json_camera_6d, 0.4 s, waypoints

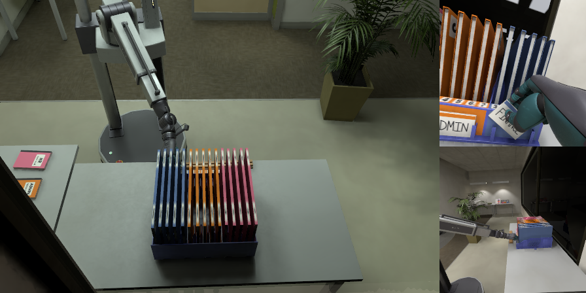R -187 98 1584, 36 90 24, -25 34 -91, 4, tips 15 38 121, 24 57 122, 6 58 121, -8 29 65, -17 31 58. Base. Camera 1359, 3 -65 -76
{"arm": {"position": [-0.187, 0.098, 1.584], "rotation": [0.899, -0.265, -0.349, -0.251, 0.342, -0.906], "gripper": 0.004, "thumb": [0.015, 0.038, 0.121], "index": [0.024, 0.057, 0.122], "middle": [0.006, 0.058, 0.121], "ring": [-0.008, 0.029, 0.065], "little": [-0.017, 0.031, 0.058]}, "base": [0.000, 0.000, 0.000]}

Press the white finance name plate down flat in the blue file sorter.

{"arm": {"position": [-0.187, 0.092, 1.578], "rotation": [0.899, -0.265, -0.349, -0.251, 0.340, -0.906], "gripper": 0.000, "thumb": [0.016, 0.048, 0.117], "index": [0.022, 0.051, 0.120], "middle": [0.006, 0.058, 0.121], "ring": [-0.008, 0.029, 0.063], "little": [-0.016, 0.031, 0.057]}, "base": [0.000, 0.000, 0.000]}
